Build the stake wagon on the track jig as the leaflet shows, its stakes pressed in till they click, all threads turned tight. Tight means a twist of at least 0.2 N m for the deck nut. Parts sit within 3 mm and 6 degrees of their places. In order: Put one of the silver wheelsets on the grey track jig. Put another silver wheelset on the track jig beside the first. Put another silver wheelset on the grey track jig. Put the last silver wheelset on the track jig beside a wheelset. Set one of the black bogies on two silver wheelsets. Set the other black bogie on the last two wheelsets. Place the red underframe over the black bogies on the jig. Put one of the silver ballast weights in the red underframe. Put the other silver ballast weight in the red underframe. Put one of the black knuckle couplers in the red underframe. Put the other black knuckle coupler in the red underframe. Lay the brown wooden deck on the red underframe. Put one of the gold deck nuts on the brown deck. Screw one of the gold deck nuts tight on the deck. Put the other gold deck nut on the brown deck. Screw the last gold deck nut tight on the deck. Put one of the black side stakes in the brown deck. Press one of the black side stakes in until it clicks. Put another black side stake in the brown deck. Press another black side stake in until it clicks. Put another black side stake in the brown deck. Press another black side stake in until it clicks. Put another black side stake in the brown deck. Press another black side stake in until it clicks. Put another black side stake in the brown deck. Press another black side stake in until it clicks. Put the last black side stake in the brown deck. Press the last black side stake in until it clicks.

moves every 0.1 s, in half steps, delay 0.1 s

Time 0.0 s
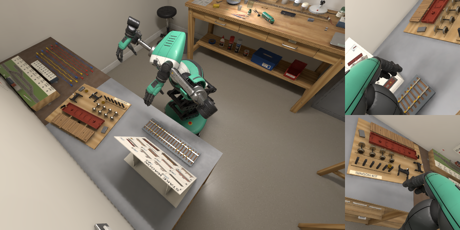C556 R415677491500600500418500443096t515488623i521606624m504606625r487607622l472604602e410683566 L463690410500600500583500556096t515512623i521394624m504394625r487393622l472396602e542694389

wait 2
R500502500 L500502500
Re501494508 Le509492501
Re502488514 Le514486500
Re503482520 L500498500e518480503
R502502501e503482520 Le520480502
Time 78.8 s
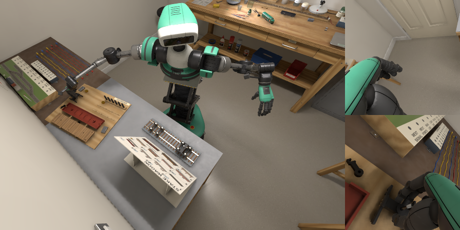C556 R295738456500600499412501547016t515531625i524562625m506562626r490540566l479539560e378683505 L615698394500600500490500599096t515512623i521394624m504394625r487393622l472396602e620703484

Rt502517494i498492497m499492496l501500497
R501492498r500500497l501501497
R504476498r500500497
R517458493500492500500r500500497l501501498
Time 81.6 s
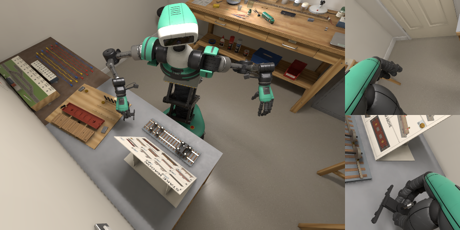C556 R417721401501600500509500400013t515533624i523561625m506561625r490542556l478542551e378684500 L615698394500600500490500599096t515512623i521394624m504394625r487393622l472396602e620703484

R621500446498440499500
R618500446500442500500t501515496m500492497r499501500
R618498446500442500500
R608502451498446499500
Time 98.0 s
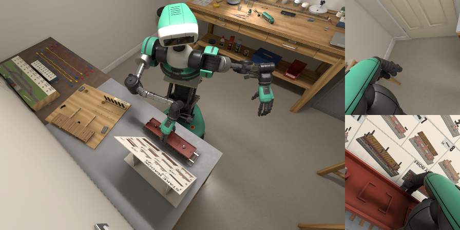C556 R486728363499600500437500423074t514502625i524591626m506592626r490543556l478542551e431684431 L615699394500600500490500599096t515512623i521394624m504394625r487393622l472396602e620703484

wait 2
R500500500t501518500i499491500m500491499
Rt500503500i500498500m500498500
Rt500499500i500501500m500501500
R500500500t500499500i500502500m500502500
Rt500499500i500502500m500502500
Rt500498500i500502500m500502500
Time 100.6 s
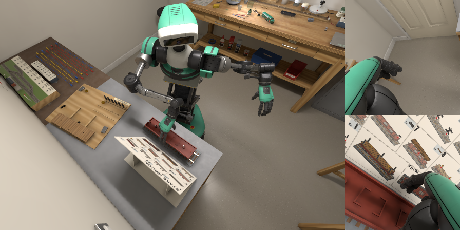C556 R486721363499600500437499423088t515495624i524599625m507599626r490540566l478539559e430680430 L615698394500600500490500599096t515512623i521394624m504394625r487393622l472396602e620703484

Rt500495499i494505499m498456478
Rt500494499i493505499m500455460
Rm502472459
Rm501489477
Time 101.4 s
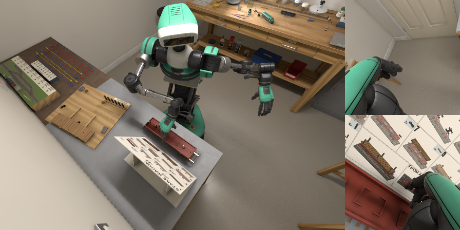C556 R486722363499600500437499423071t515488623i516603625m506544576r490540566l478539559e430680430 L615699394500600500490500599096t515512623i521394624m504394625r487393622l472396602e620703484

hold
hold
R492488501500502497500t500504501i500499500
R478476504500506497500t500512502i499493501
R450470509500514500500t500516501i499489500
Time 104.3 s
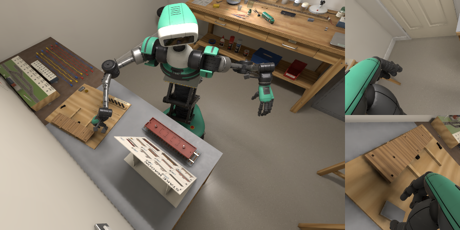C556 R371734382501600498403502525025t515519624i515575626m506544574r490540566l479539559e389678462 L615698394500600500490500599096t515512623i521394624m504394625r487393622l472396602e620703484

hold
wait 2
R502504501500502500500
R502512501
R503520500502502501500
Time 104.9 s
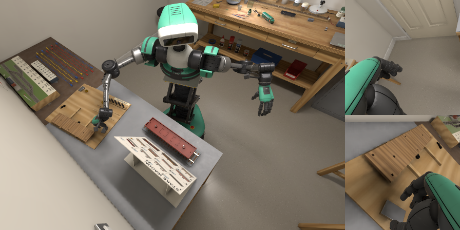C556 R371735382501600498403502526025t515519624i515575626m506544574r490540566l479539559e389678462 L615698394500600500490500599096t515512623i521394624m504394625r487393622l472396602e620703484

R503524500
R503520500
R499512502
R499504502
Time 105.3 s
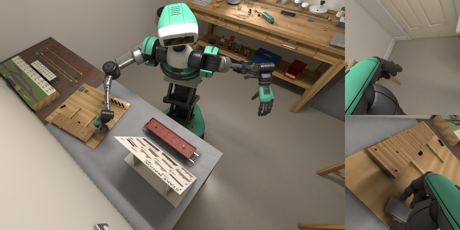C556 R371739382501600499403501526025t515519624i515575626m506544574r490540566l479539559e389680461 L615699394500600500490500599096t515512623i521394624m504394625r487393622l472396602e620703484

hold
hold
Rt500503500i500495500
Rt500505500i500493500
Rt500505500i500493500
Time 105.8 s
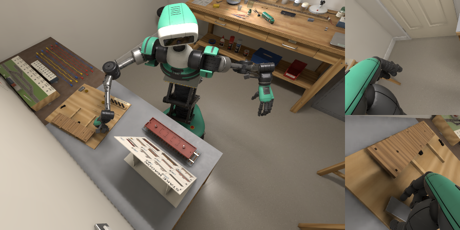C556 R371740382501600499403501526022t515521624i515572626m506544574r490540566l479539559e389680461 L615699394500600500490500599096t515512623i521394624m504394625r487393622l472396602e620703484

Rt500505500i500492499
Rt500504500i500492499
Rt500501500i500497499
Rt501508498i502491498m500500499r500500499l500500499
Rt502516495i503484495m500500497r500500497l500500497
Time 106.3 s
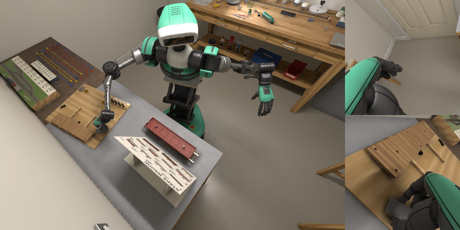C556 R371740382501600499403501526016t515524625i515566626m506544574r490540566l479539559e389680461 L615698394500600500490500599096t515512623i521394624m504394625r487393622l472396602e620703484

R502498501t502521494i503479493
R503484500m500500497r500500497l501501497
R507464500m500500497r500500497
R527442497498492499500m500500497r500500497l501501498
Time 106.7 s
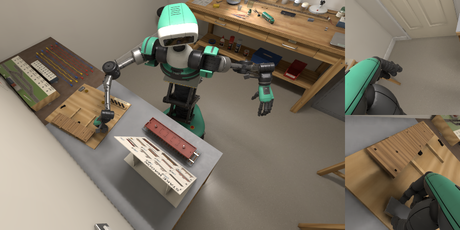C556 R372738382501600499403501526014t515526624i515565625m506544571r490540562l479540556e389680462 L615698394500600500490500599096t515512623i521394624m504394625r487393622l472396602e620703484

R551428494498484499500m500500497r500500497l500500498
R584426488498474499500e499468502
R610434486500466497500m500500497r500501497l500500498e504468491
R625448485500462497500e509476484
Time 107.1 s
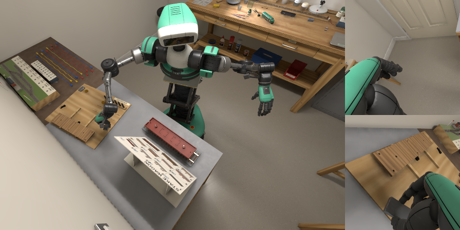C556 R384725381501600498401502513014t515526624i515565625m506544567r490540559l479540554e388675462 L615698394500600500490500599096t515512623i521394624m504394625r487393622l472396602e620703484

R630458486500460497500m500500497l500501498e513486478
R632468483500458497500e518488474
R634474484500458497500m500501498r499501499e525490468
R635480485501458496500e529492462
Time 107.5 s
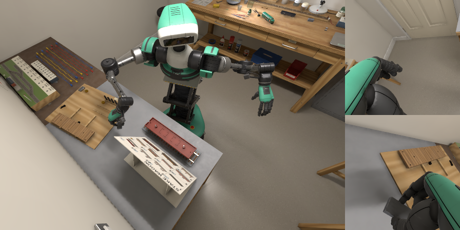C556 R409717378503600498401503485014t515526624i515565625m506544564r490541557l478541551e391672459 L615698394500600500490500599096t515512623i521394624m504394625r487393622l472396602e620703484

R635486485501458496500e533494460
R636492483499458494500m500500499r500502499e538496456
R635494482498458496500e545494453
R635498485500458497500e548498453
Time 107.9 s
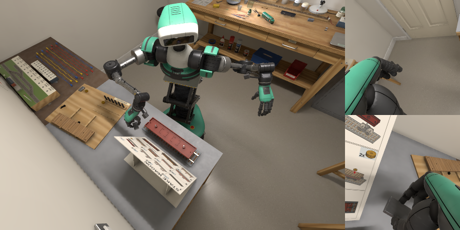C556 R437715375506600499409505458014t515526624i515565625m506545563r490543556l478541551e397670451 L615698394500600500490500599096t515512623i521394624m504394625r487393622l472396602e620703484

R635498485501458496500e552502454
R636500483501458496500e559500454
R631506484501460496500e561502458
R608518488500466497500e553508466
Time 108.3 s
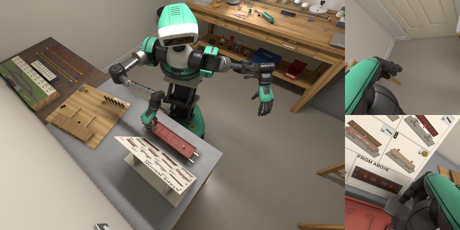C556 R460715373507600501423507436014t515526624i515565625m506545562r490543556l478541551e408670441 L615698394500600500490500599096t515512623i521394624m504394625r487393622l472396602e620703484

R580528490500474497500e539514476
R542528495e521512488
R516522499500494497500
R500510500
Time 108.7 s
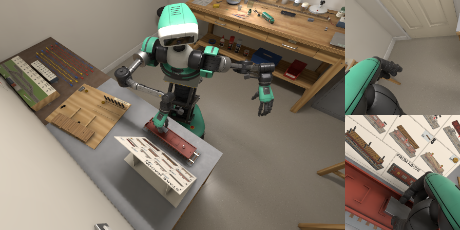C556 R478719371508600503436508423014t515526624i515565625m506545562r490543556l478541551e417672436 L615699394500600500490500599096t515512623i521394624m504394625r487393622l472396602e620703484

hold
hold
R500498500
hold
R498506499498500499500
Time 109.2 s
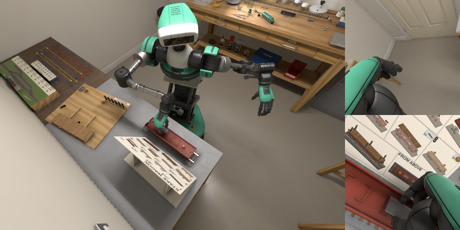C556 R478721371509600503437508423014t515526624i515565625m506545562r490543556l478541551e417673436 L615699394500600500490500599096t515512623i521394624m504394625r487393622l472396602e620703484

R496516499497500498500
R494524498497498498500
R493520500
R494514501
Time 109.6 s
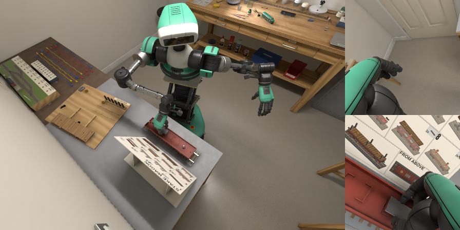C556 R477724370510599501438508422014t515526624i515565625m506545562r490543556l478541551e416674436 L615699394500600500490500599096t515512623i521394624m504394625r487393622l472396602e620703484

R497508500
R497504500
R496502499
R494500501
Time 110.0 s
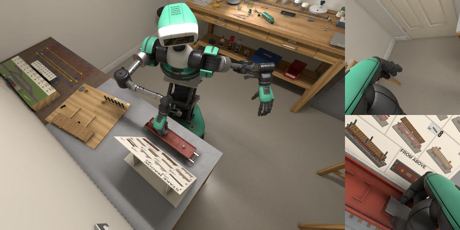C556 R476726370510599501438507422014t515526624i515565625m506545562r490543556l478541551e415676437 L615699394500600500490500599096t515512623i521394624m504394625r487393622l472396602e620703484

R494500501
R496500502499500502500
R499500502497500508500
R502502501496500512500
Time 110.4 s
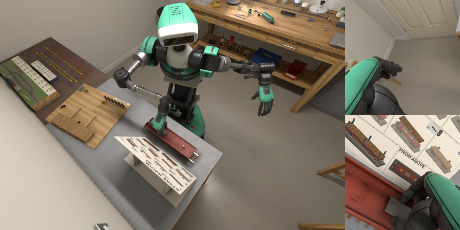C556 R475727370510600501438507422014t515526624i515565625m506545562r490543556l478541551e414676437 L615699394500600500490500599096t515512623i521394624m504394625r487393622l472396602e620703484

R504502501496500512500
R506502502496500509500
R504502501
R502502501498500503500
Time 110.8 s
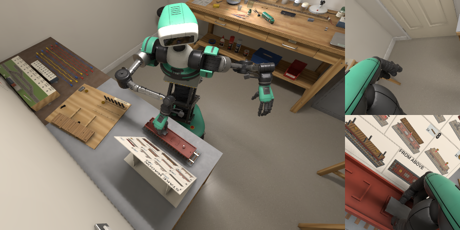C556 R476727370502600498438500422014t515526624i515565625m506545562r490543556l478541551e417675436 L615699394500600500490500599096t515512623i521394624m504394625r487393622l472396602e620703484

hold
hold
Rt500520494
hold
Rt501515496i503485496
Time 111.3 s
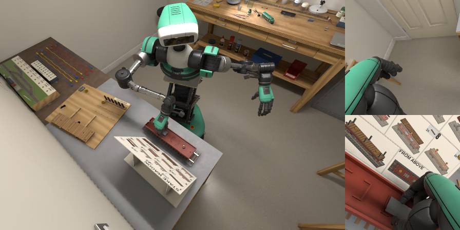C556 R476727370501600498437499422014t515526624i515565625m506545562r490543556l478541551e417675436 L615699394500600500490500599096t515512623i521394624m504394625r487393622l472396602e620703484

Rt501505499i501495499
Rt501499500i500501500
Rt500498500
Rt500498500i500501500
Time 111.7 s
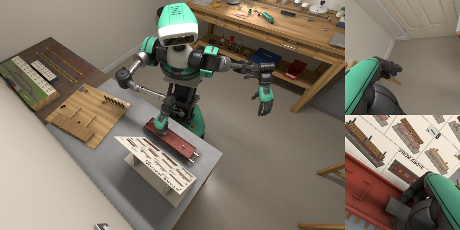C556 R476727370501600498437499422016t515525624i515567626m506545562r490543556l478541551e417675436 L615699394500600500490500599096t515512623i521394624m504394625r487393622l472396602e620703484

Rt500498500i500502500
Rt500497500i500503500
Rt500497500
Rt500497500
hold
